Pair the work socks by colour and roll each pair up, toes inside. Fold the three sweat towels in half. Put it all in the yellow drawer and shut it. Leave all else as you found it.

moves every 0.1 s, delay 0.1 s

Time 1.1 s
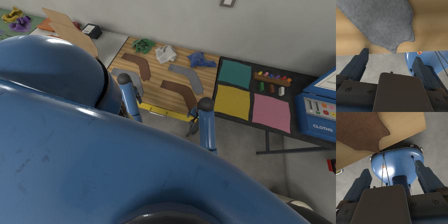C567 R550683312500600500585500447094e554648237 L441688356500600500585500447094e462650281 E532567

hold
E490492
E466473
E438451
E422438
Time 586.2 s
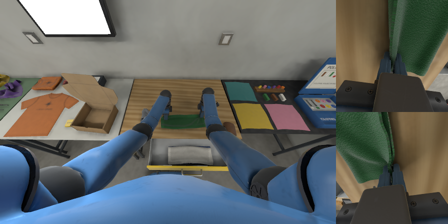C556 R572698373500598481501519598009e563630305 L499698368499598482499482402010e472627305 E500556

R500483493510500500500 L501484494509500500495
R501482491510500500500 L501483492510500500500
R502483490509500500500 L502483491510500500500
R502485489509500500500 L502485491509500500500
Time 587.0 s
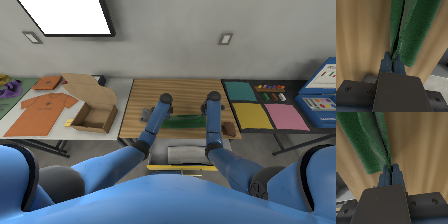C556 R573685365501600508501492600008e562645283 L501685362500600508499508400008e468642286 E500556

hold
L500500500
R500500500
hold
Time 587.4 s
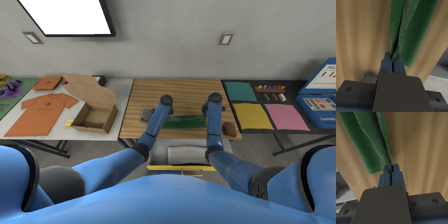C556 R574685364500600509501491600008e562645282 L501685361500600510499510400008e468642285 E500556

R500499499501500500500
R500498499 L500498500501500500500
R501494497502500499500 L501493498503500500500
R503488493504500499500 L503488494504500500500
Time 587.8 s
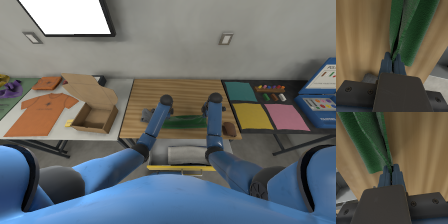C556 R574684364500600509501491600008e562645282 L501685362500599510499510401008e468642285 E500556

R504481487507500498500 L504482489507500500500
R505477483509500498500 L505478485509500500500
R506479480510500498500 L506478483509500500500
R506483479509501497500 L506482481509500500500
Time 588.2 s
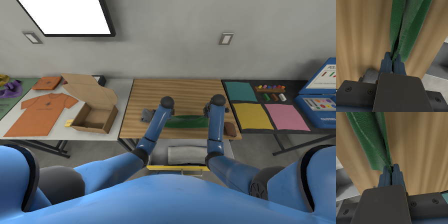C556 R575677359503598519501481598008e561648274 L503677357500598520499520402008e467645278 E500556

R506487477507501496500 L506488480507500500500
R507491475505501496500 L507492478505500501500
R507494474504502495500 L507494475504500501500
R507495472504502495500 L507495473504500500500
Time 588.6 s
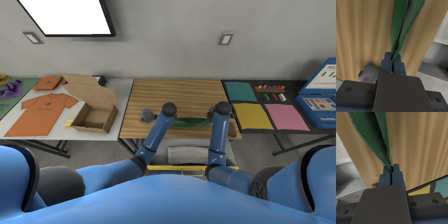C556 R578671349508595530501470595008e560652262 L506671348499595530499530405008e465648270 E500556

R507495470504501495500 L507496472504500500500
R507496470503501495500 L507496471504500500500
R507498469502502495500 L507498470
R506500468501502495500 L506501470501500500500
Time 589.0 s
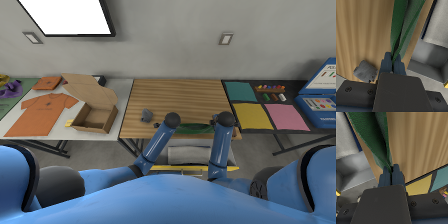C556 R581669336516592535500465594008e557653247 L509669336499593536499536407008e462651261 E500556

R506503467501502494500 L506503468
R506505466500502494500 L506505466
R506506469500502495500 L505507468
R505508474500502495500 L504509473
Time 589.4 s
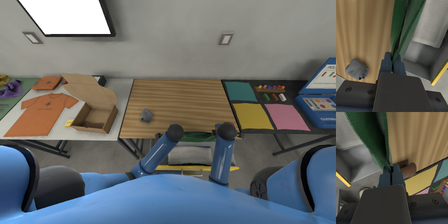C556 R584670321525590535500464593008e553652230 L511670321499593537499537407008e458653253 E500556

R504513481499502496500 L504513481498500500500
R504518487497502497500 L503518488497500500500
R503526492495501498500 L502526493496500500500
R502532495495500499500 L501532495495500500500
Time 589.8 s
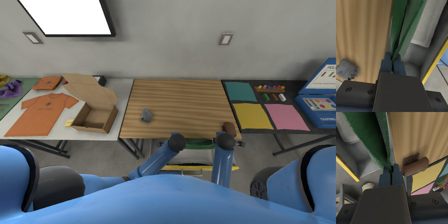C556 R586675312531589533501465594008e551650220 L513676312499594535499535406008e454653250 E500556

R501532500499500500500 L501531500498500499500
R500529505502500500500 L500529505502500499500
R500528509503500500500 L499528509504500500500
R500527511504500500500 L499527512504500500500
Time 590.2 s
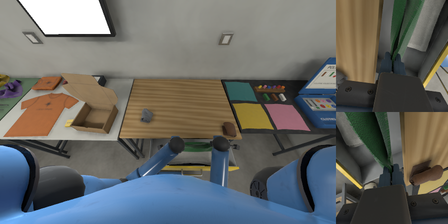C556 R586689312532590530501468595008e551649217 L513690312500595532499532405008e451653247 E500556

R500527513506499502500 L500527514506500500500
R500526514508498503500 L500525514508500500500
R501519511508499503500 L500519511508500500500
R500512507506499502500 L499513508506500500500
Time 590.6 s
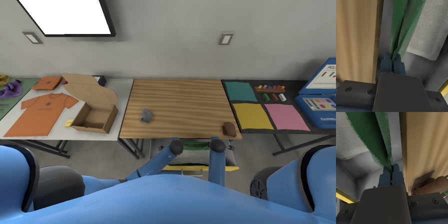C556 R586702318529588538500460592008e550649218 L513702318499592540499540408008e450653246 E500556

R500506503 L499506504
hold
L500500500
hold
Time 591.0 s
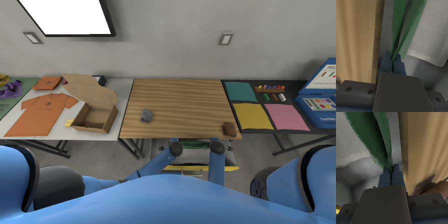C556 R586705320527586543500456590008e549649218 L513706320499589545499545411008e450653246 E500556

hold
hold
hold
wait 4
R500503503503500500500 L500502503503500500500
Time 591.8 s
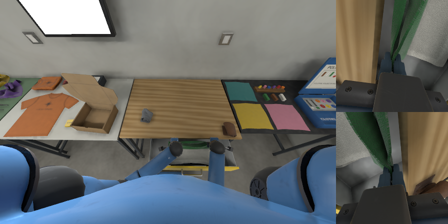C556 R586705319527586543500456590008e549649218 L513706320499590545499545410008e449653246 E500556

R500507505505501499500 L500506505506500500500
R500511504505501498500 L499511504506500500500
R500513502505500498500 L499514502505500500500
R500514496499500500500 L500514497499500500500
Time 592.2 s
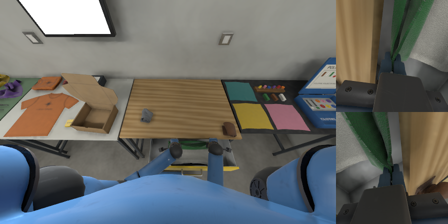C556 R586710321529582549500449586008e549648216 L513711322499586551499551414008e449653245 E500556

R500514490493500502500 L500513490493500500500
R500512486490499503500 L500512486489500500500
R500511483488499503500 L499511483488500500500
R501510483488499502500 L500511483488500500500
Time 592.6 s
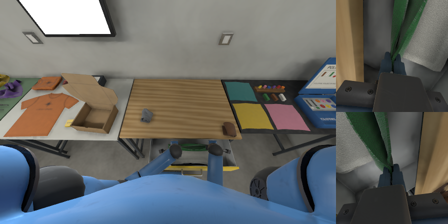C556 R586715316526589539501460592008e549649218 L513716317499591541499541409008e449653246 E500556

R500511484489499502500 L500511483489500500500
R500512484490499503500 L499511484490500500500
R501512485490499503500 L499512485490500500500
R501511485490499503500 L500512486490500500500
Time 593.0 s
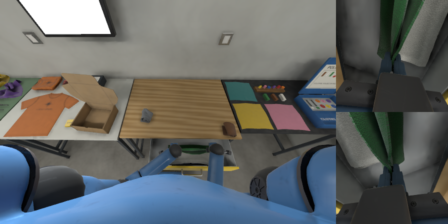C556 R586721308521595522501477597008e548650221 L513721309500597524499524403008e450653247 E500556

R500512485491500503500 L500512486490500500500
R500513485491500503500 L500512486491500500500
R500512487491500503500 L500512486491500500500
R500512487491500504500 L499513486491499500500
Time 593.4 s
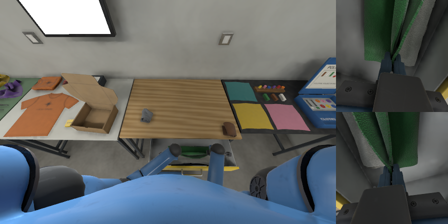C556 R586726303516598511501489599008e548650223 L513726303499599512499512401008e451653248 E500556

R500512487492500504500 L499513487492499500500
R500510490493500503500 L500510490494500500500
R501506494495500501500 L500506493495500500500
R501503497
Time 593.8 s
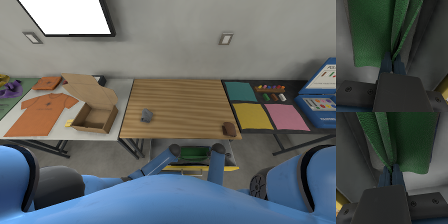C556 R586731298511599499501501600008e549651227 L513732298499600501499501400008e453653249 E500556

R500501498
L500500500
hold
hold
R500500500500500501512 L500499500499500500512
